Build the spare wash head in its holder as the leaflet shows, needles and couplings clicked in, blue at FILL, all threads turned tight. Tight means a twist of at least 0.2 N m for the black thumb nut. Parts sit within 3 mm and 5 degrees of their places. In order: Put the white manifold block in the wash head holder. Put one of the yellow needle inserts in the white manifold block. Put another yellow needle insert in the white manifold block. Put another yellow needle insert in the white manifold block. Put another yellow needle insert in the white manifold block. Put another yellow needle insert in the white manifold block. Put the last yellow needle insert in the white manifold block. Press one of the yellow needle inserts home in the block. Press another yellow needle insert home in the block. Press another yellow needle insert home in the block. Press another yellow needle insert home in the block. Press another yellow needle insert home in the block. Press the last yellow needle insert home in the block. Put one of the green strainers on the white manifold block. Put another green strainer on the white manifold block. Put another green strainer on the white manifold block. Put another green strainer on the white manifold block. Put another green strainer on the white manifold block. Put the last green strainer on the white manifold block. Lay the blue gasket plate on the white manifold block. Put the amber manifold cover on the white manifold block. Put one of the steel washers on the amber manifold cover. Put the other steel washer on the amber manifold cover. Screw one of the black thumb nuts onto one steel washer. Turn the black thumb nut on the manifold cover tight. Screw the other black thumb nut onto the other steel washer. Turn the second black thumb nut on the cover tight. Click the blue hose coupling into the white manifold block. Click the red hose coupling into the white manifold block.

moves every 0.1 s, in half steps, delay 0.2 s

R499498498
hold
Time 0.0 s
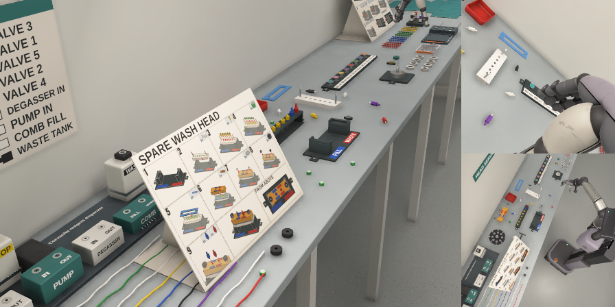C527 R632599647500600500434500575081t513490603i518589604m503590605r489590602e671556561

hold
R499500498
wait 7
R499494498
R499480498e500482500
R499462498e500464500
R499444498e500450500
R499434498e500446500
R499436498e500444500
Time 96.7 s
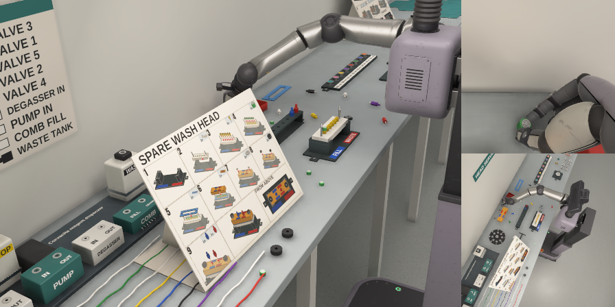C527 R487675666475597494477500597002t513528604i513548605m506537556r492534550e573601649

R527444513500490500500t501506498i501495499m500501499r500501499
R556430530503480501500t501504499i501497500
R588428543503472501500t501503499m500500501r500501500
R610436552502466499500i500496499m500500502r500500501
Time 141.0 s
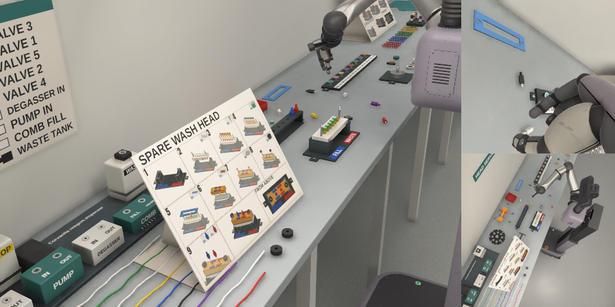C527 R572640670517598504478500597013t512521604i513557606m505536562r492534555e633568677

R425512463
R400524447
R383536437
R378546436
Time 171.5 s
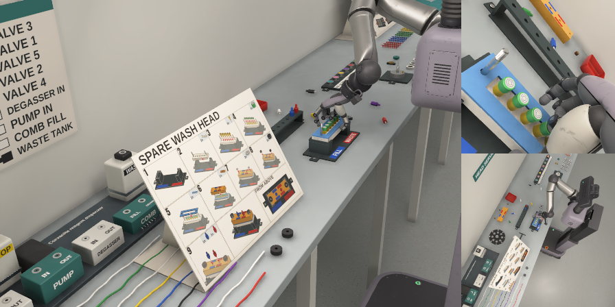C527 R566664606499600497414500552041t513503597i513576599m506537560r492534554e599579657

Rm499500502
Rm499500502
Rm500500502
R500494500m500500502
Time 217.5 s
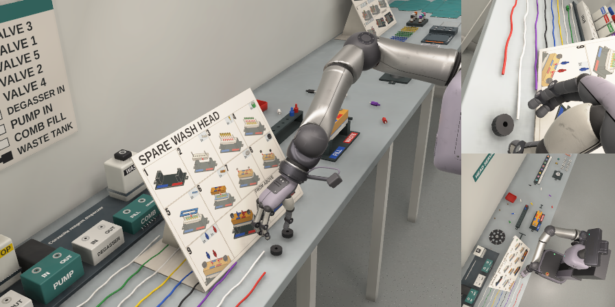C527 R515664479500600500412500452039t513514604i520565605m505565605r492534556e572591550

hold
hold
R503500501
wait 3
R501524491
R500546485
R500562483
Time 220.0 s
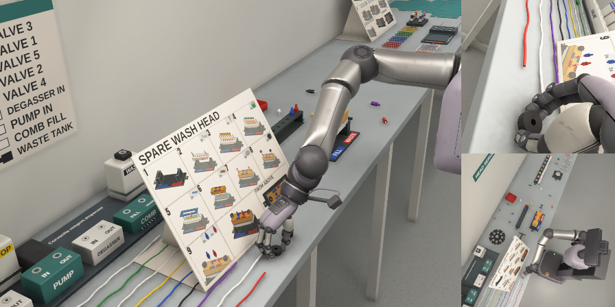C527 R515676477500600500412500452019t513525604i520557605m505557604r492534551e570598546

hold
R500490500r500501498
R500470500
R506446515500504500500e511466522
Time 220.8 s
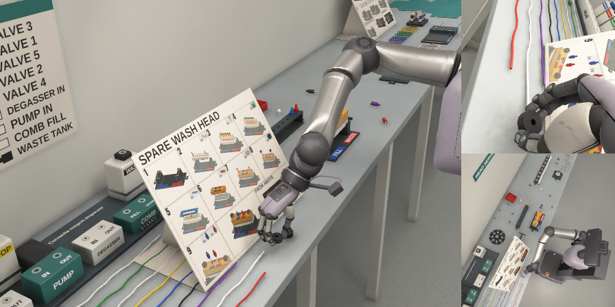C527 R517665482500600500410500456019t513525604i520557605m505557605r492535547e573591552

R544442618502520499500t501511497i499493498m499495499r500501500e566450596
R546452622500520500500t501513496m499494498
R547458625502520499500i499492498
R548464627500522500500t501515496i499491498m500493498
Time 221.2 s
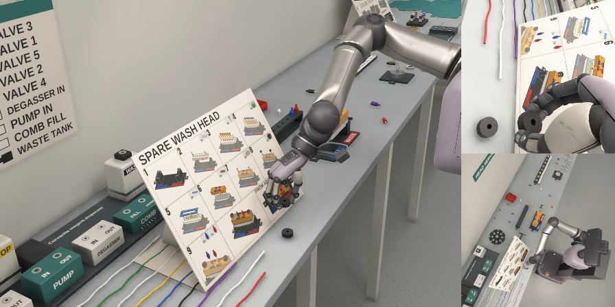C527 R523655501500600500406500466019t513525604i519556605m505556605r492536547e583582567

R548468627502522499500
R548470627500520500500e600484579
R548474627502520499500e604492573
R548476627499520498500t501512496i500492498m500494498e611500568
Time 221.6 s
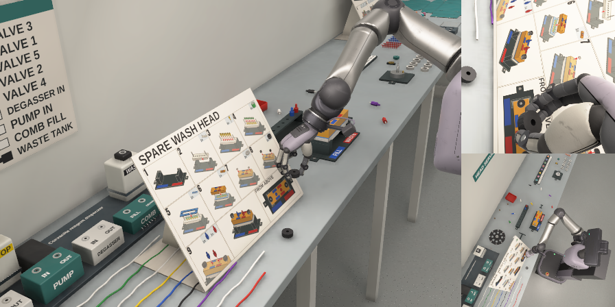C527 R531650522499600500403499478018t513525604i519556605m505556605r492537547e598577581

R549480629501522497500t501510497i500494498m500496498e614504560
R547482630500522500500t501511496i499493498m500495498
R547484630500522500500t501510497i499494498
R547488630500520500500m500496499
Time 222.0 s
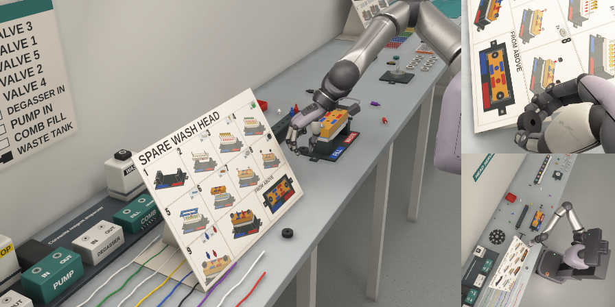C527 R539646543500600500401500489019t513525604i520556605m505556605r492537547e617578592

R549490629502520499500
R548494627502520499500
R548498627502522499500t502512496i499493498m500495498
R545504626501522497500t501510498i499494499m500496499
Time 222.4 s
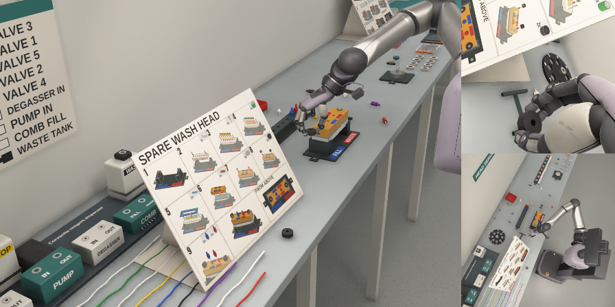C527 R547645565499600500400499501019t513525604i520556605m505556605r492537547e636582597

R545510624499520498500t502512496i499493498m500495498e585554507
R540520607500518500500t502513496i499492498m500494498
R530528581500514500500t501512496i499493498m500495498
R520528550502510499500t501513496i499492498m500494498
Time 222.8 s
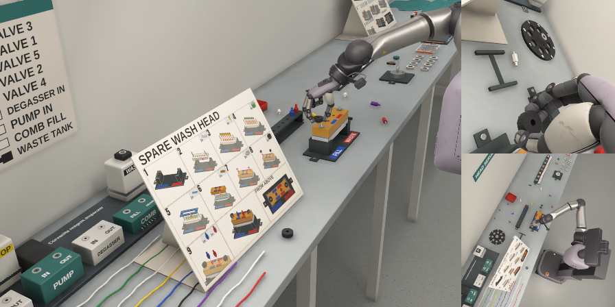C527 R554646583500600500401500511019t513525604i520556605m505556605r492537547e647587598

R508518525t501510498i499494499m500496499
hold
Rt501510497i499494498
hold
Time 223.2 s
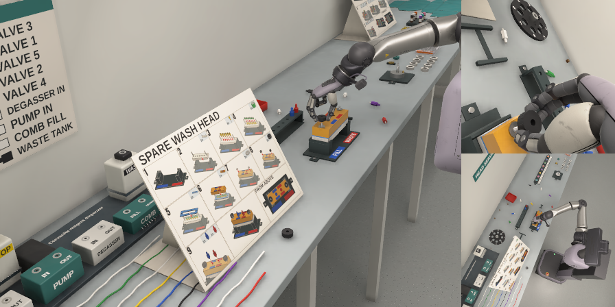C527 R557650591500600500401500517019t513525604i520556605m505556605r492537547e653592599

hold
hold
hold
R499498496
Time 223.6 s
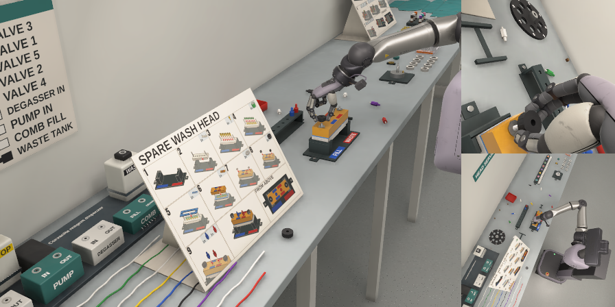C527 R557650591500600500401500517019t513525604i520556605m505556605r492537547e653592599

hold
R499498496
R499498496
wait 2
R499502498
R502504499
R502506499
R502508499
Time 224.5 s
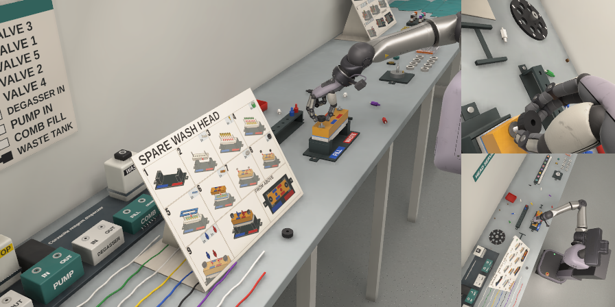C527 R557650591500600500401500517019t513525604i520556605m505556605r492537547e653592599

R499508498
R499508498
R499508498
R499508498
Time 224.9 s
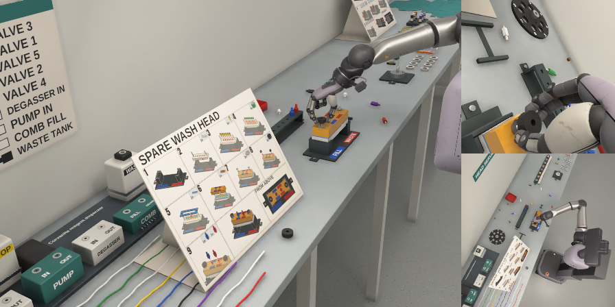C527 R557651591500600500401500517019t513525604i520556605m505556605r492537547e653593599

hold
R499504498
hold
Rt502511497m500495498
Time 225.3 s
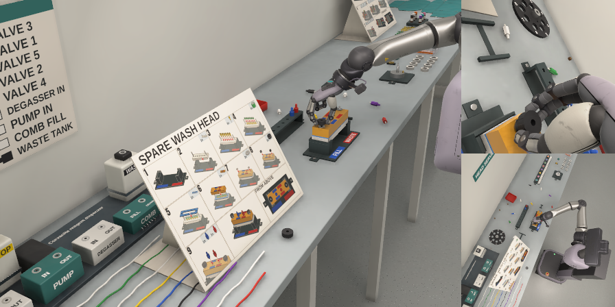C527 R557653591500600500401500517019t513525604i520556605m505556605r492537547e652593599

Rt502510497
hold
Rm500496499
hold
R500500496500512500500
R500500496500534500500
R499500496500566500500
R499500496499598498500t502511497m500495498
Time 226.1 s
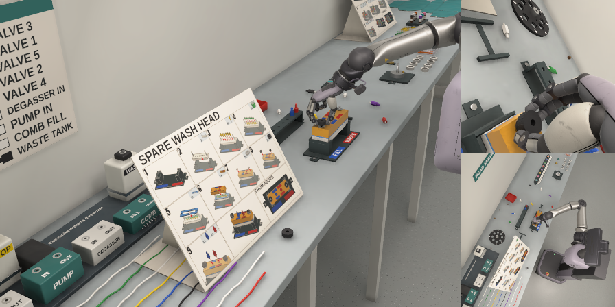C527 R557653591500600500403500523019t513525604i520556605m505556605r492537547e652593599

R499500496500622500500t502513497i499493499m500494498
R499498496501634502500t502514496i499492498e395460494
R497498497503640501500t502515496i499491498m500493498
R497500497503642501500t503515495
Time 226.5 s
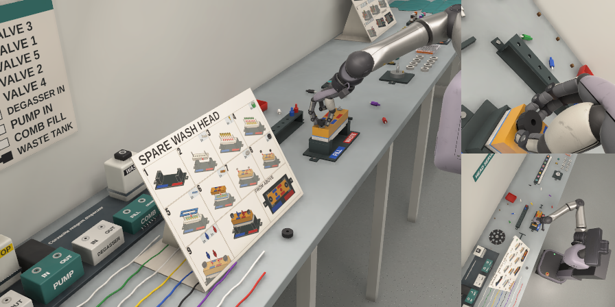C527 R557653591501600499426502567019t513525604i520556605m505556605r492537547e646589599

R497500497503642501500
R497500497502642499500e381494470
R497500497502642499500
R499500496501642497500e404498463
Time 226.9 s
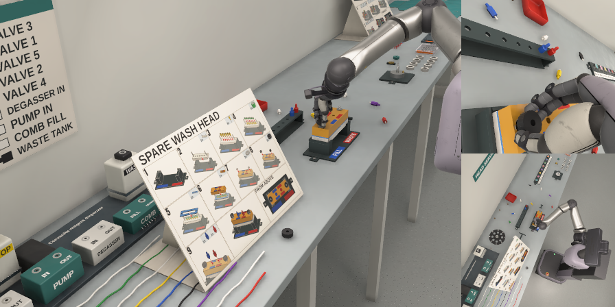C527 R557653591499600499505501600018t513525604i520555605m506555605r492537547e621583595

R499500496501640497500e415490458
R499500498499640498500
R499500498500642500500
R499500498500642500500
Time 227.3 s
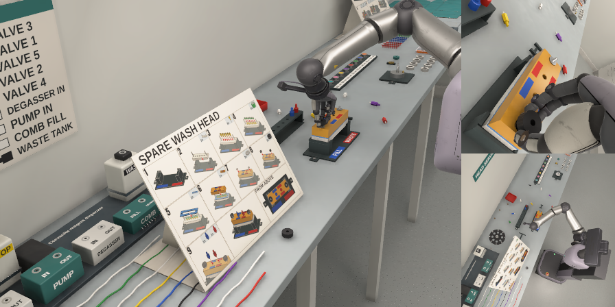C527 R556653591500600500574500567018t513525604i520555605m506555605r492537547e607582590

R499500498500642500500
R499500498500640500500
R500500500500640500500
R500500500500640500500
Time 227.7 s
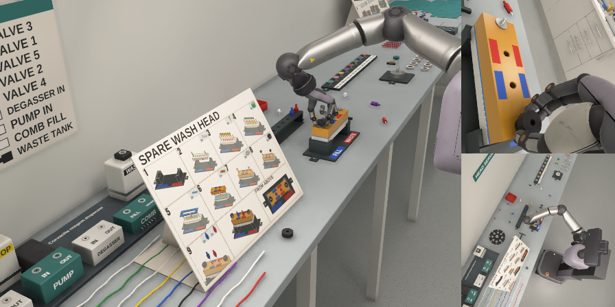C527 R556653591499600500600501494018t513525604i520555605m506555605r492537547e602587589

R502500499498642501500
R502500499498642501500
R502500499498642501500
R502500499498642501500
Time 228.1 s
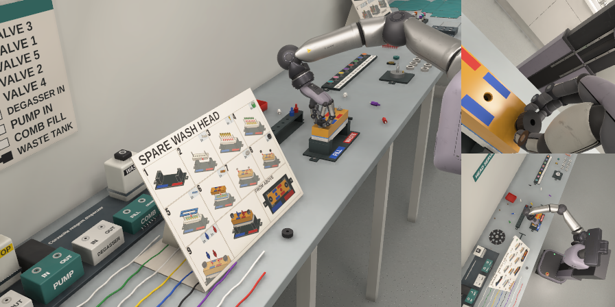C527 R556653591499600501573501432018t513525604i520555605m506555605r492537547e605589591

R502498499498642501500
R504500499498642501500
R504500499498642501500
R503500497498642501500e625498513
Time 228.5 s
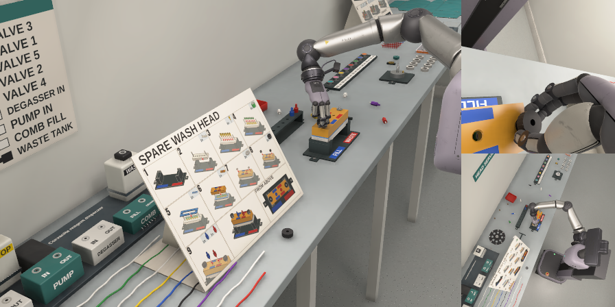C527 R556653592500600501503501400018t513525604i520555605m506555605r492537547e619589597

R503500497499630503500
R502498495499610503500
R500498496498578505500t502508498i499496499m500497499
R500498496499544503500t500499500i500499500m500499500
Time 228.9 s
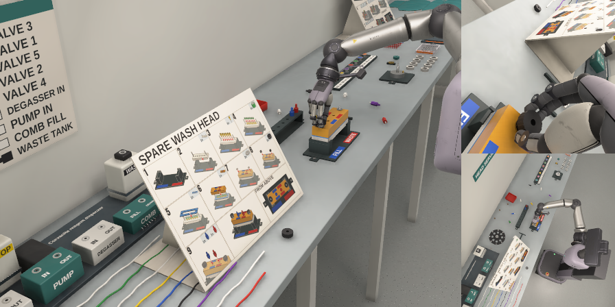C527 R557653592501600501428501431018t513525604i520556605m506555605r492537547e641588599

R499498496499520503500t500499500i500502500m500501500
Rt500498500i500503500m500503500
Rt501497500i500504500m500504500
Rt501495500i500505500m500506500r500499502
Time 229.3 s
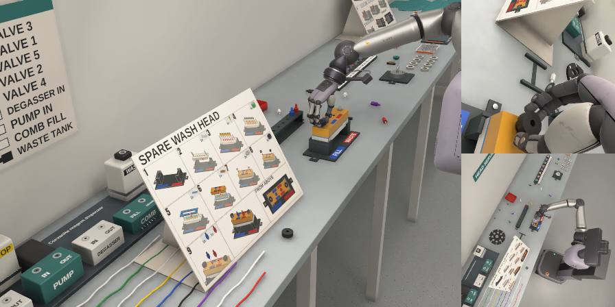C527 R557653592500600499416500446022t512522604i520557605m506557605r492537547e645587599

Rt501494500m500504500r500499504
Rt500496500r500499504
Rr500499505
Rr500499504
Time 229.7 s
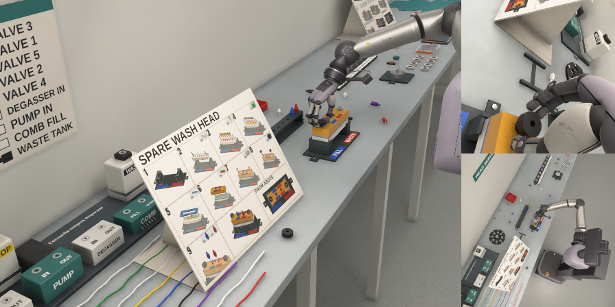C527 R557653591500600500416500446032t513517604i520562605m506562605r492536550e645587599

R501500497500488500500r500499504
R499500498502466499500
R499500498502436499500
R497500499502402499500
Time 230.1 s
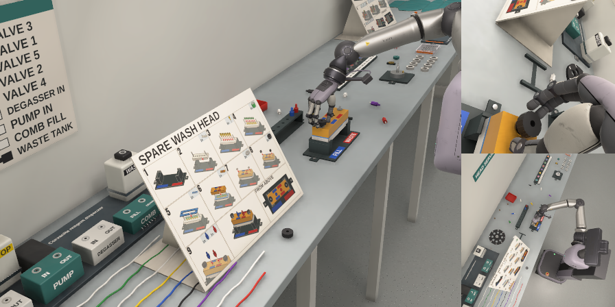C527 R557653591500600500417500444033t513516604i520562605m506562605r492534555e645587599

R497498499500378500500
R497498497498366501500
R496498495498362501500
R496498495498360501500
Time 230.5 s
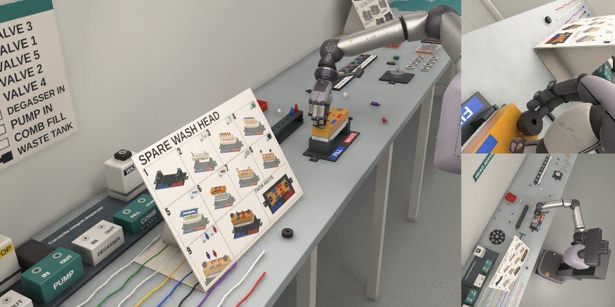C527 R557653592500600501467501406033t513516604i520562605m506562605r492534555e631589599

R498498494498358501500
R498498494499358498500
R498498494499358498500
R498496494499360498500
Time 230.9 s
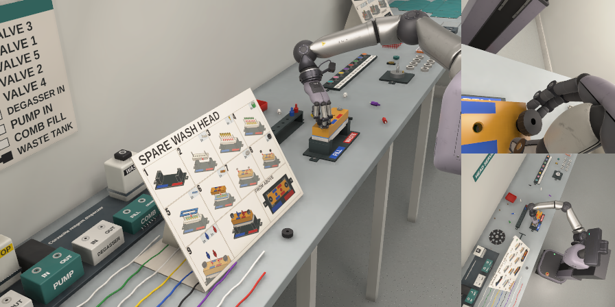C527 R556653592499600500544501410033t513516604i520562605m506562605r492534555e612591595

R500496494500360500500
R500496496500360500500e463458465
R500498496502360499500e475442465
R500496496502360499500
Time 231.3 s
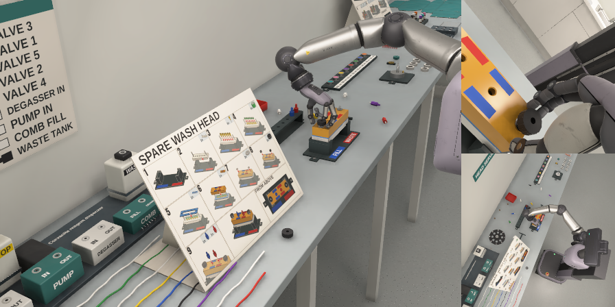C527 R556653591499600500595501468033t513516604i520562605m506562605r492534555e603588589

R500498496501360497500
R503498497499360498500
R503498497499360498500
R503498497500360500500
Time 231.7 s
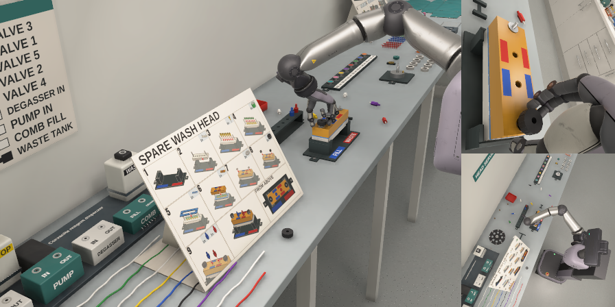C527 R556653591500600500594500535033t513516604i520562605m506562605r492534555e602581586

R502498495500358500500
R502498495502358499500
R502498495502360499500
R502496495502360499500
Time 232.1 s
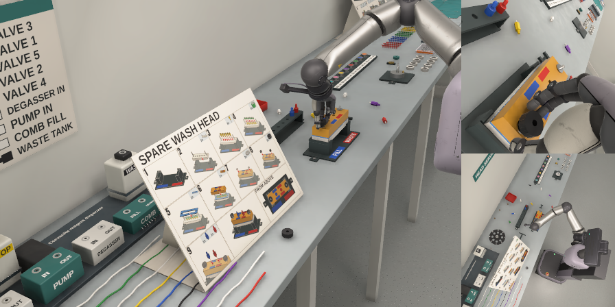C527 R556653591500600500540501591033t513516604i520562605m506562605r492534555e610576588

R500496496500360500500
R500498496500360500500
R501498497500360500500e630544530
R503498497501362502500
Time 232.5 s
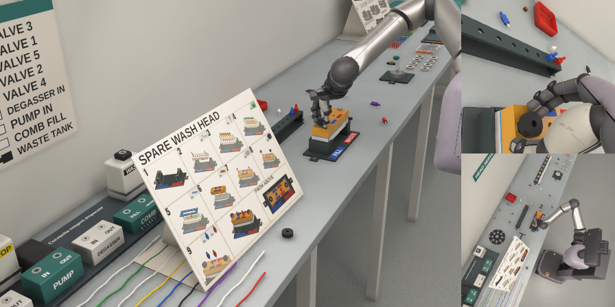C527 R557653591500600499455501589033t513516604i520562605m506562605r492534555e631575594

R501498497501372502500
R499498498501392504500
R497496499501420504500
R496496500501452504500
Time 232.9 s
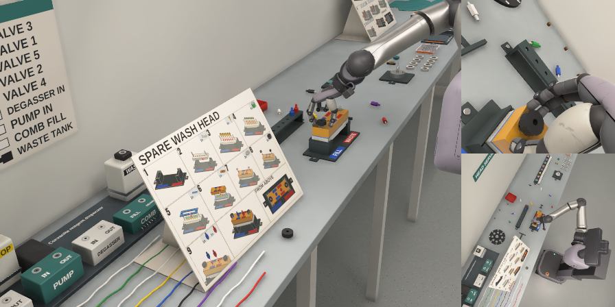C527 R557653591501600499407502537033t513516604i520562605m506562605r492534555e647581596

hold
hold
hold
hold
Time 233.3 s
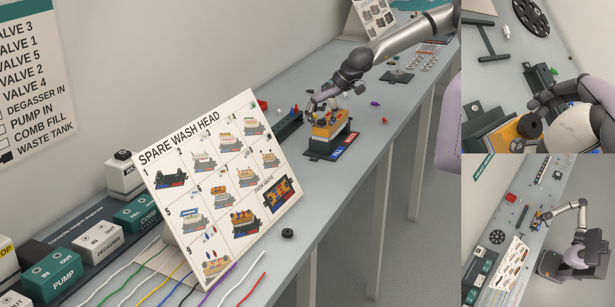C527 R557653591500600499401500517033t513516604i520562605m506562605r492534555e649582596

Rt500503500i500497500m500496500
Rt500505500i500495500m500495500
Rm500495500
Rt500504500i500495500m500495500
Rt500503500i500495500m500495500
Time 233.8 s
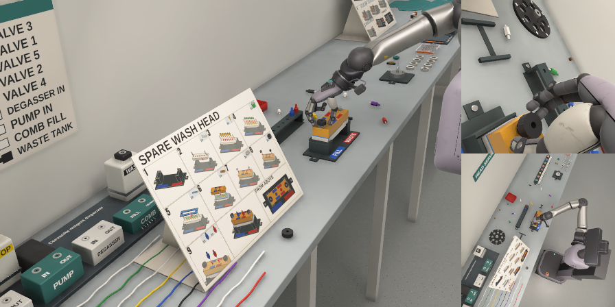C527 R557653591500600500401500517027t513519604i520559605m506559605r492534555e649582596

Rt500503500m500499500
Ri499499500m499498499
Rt500509498i499497499m499495498r500500498
R501500497502502499500t501511497i499496498m499494497
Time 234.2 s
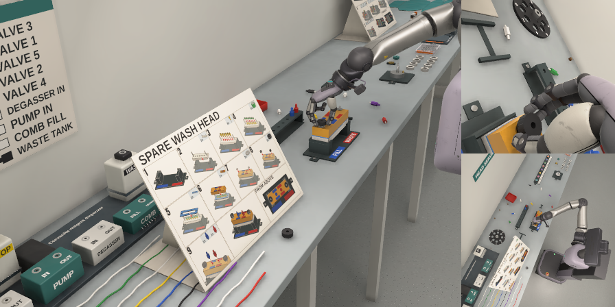C527 R557653591500600500401500517022t513522605i520555606m505556606r492534555e649582597

R501500497502520499500r500500497
R500500500500544500500t501511497i499494499m500493498e489498500
R499500498500580500500r500500498e471496503
R499500498500608500500r500500498
R497500499501628502500t501511497i499493498m500492497r500500498
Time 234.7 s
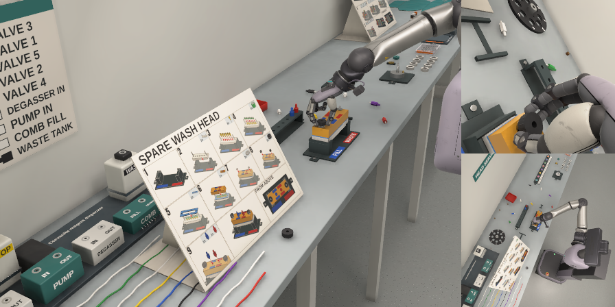C527 R557653591500600500405500530019t513523604i520555605m505556605r492534552e647582597

R497500499503638501500t501513497m500491497r500500498
R497500499503642501500t501515496i499492498m500490497r500500498
R499500498503642501500t501516495i499492497r500501498e373478468
R499500498503642501500r500501498
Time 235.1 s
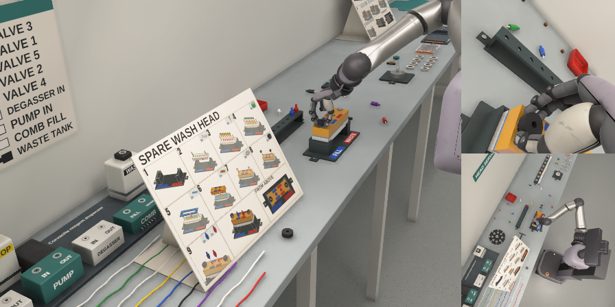C527 R557653591501600499447501585019t513523604i520554605m505555605r492534550e631576594

R501500497502640499500t502516495i499494498
R501500497500640500500
R501500497500640500500r500501499
R501500497500640500500
